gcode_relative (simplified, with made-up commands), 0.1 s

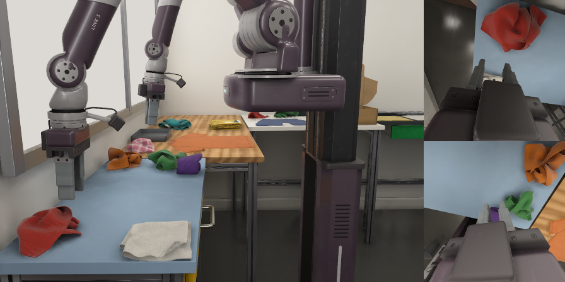R 384 -142 982, 12 6 -99, 42 -91 0, 22. L 458 336 916, 5 -1 -100, 3 -100 1, 42. Base. Camera 183 993 1136, 0 -98 -19, -100 0 -1

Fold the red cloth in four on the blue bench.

T2 G91 G1 X9.4 Y8.7 Z-8.8 A-0.1 B0.0 C0.6 S38.5
